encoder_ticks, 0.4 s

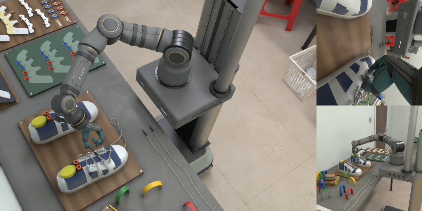R joints 44 76 73 86 145 -76 6, 481 111 900, 27 64 -72, -93 -2 -37, 4, tips 15 27 90, 15 52 92, 6 36 63. Torso joints 576. Base. Camera 720 670 2103, -37 -41 -83, -82 56 9
2553,2908,2881,3025,3696,1180,2117,4,15,27,90,15,52,92,6,36,63,576,0,0,2048

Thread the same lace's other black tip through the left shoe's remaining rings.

2473,2927,2858,2944,3666,1122,2068,0,15,32,90,16,47,92,6,37,62,576,0,0,2048
